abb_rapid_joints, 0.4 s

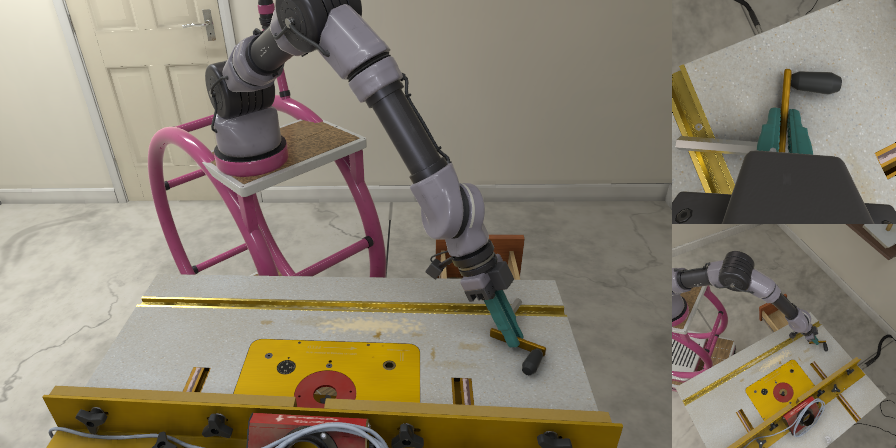R joints 5 55 10 89 4 8 -25, 977 -50 909, 48 14 -87, 27 -96 0, 8. Camera 1370 -670 1587, -69 49 -53, 61 79 -8
MoveAbsJ [5.2,55.2,9.6,89.0,3.9,8.4,-25.4], vmax, fine, tool0;
g_MoveTo 7.6;

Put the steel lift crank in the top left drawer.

MoveAbsJ [6.3,51.8,11.6,92.0,2.6,9.8,-27.2], vmax, fine, tool0;
g_MoveTo 0.4;
